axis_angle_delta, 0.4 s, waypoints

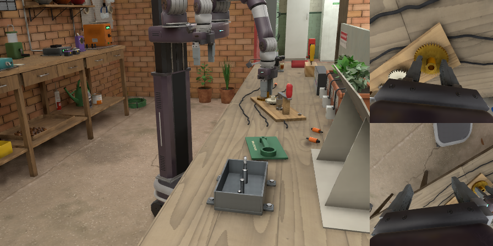R 299 -286 217, 0 0 -100, 0 100 0, 94. L 469 -30 41, -1 0 -100, 0 100 0, 44. Base. Camera 1198 -1507 416, -61 73 -30, 77 63 -4

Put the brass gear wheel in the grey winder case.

right position: 0.0 0.0 0.0; rotation: -0.77 -0.64 -0.01 0.1
left position: 0.0 0.0 -0.4; rotation: -0.62 -0.78 0.02 0.3
